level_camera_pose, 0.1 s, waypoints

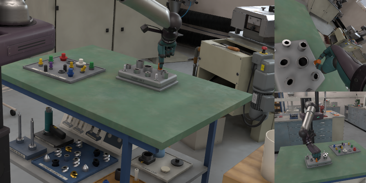R 141 551 1786, 0 100 2, 0 -2 100, 5, tips 15 32 124, 16 58 124, 7 45 63, -10 43 56, -22 42 50. Base. Camera 621, 3 36 93, 100 -7 0
R535638697500600502500498600005t500500500i500500500m500500500r500500500l500500500 B500500500

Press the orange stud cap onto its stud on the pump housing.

R535637696499600502500498600000t503527489i505476489
